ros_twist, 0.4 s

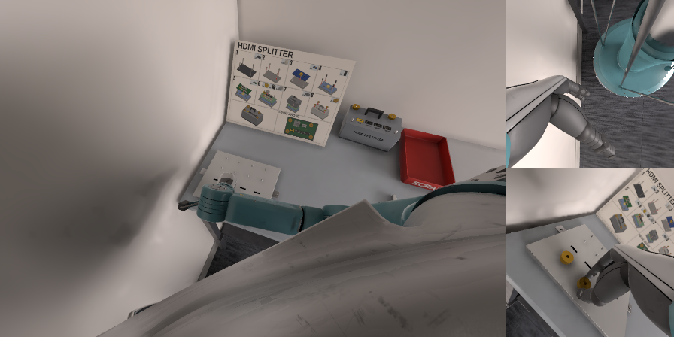R 383 -79 875, 0 0 -100, 82 -58 0, 10, tips 15 28 124, 15 63 125, 6 44 72. L -22 256 644, -71 0 -70, -70 3 71, 96, tips 15 12 123, 21 -106 124, 4 -106 125. Base. Head -26 57. Camera 94 -30 1480, 49 -23 -84, -43 -90 0

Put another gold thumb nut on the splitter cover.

right_twist: {linear: {x: 0.008, y: -0.062, z: 0.133}, angular: {x: 0.00, y: 0.01, z: 0.10}}
right_gripper: {position: 0.000}
right_thumb: {thumb_x: 0.000, thumb_y: 0.000, thumb_z: 0.000}
right_index: {index_x: 0.000, index_y: 0.000, index_z: 0.000}
right_middle: {middle_x: 0.000, middle_y: 0.001, middle_z: -0.009}
left_twist: {linear: {x: 0.000, y: 0.000, z: 0.000}, angular: {x: 0.00, y: 0.00, z: 0.00}}
left_gripper: {position: 0.096}
left_thumb: {thumb_x: 0.000, thumb_y: 0.000, thumb_z: 0.000}
left_index: {index_x: 0.000, index_y: 0.000, index_z: 0.000}
left_middle: {middle_x: 0.000, middle_y: 0.000, middle_z: 0.000}
cmd_vel: {linear: {x: 0.000, y: 0.000}, angular: {z: 0.000}}
head: {pan: 0.00, tilt: 0.00}
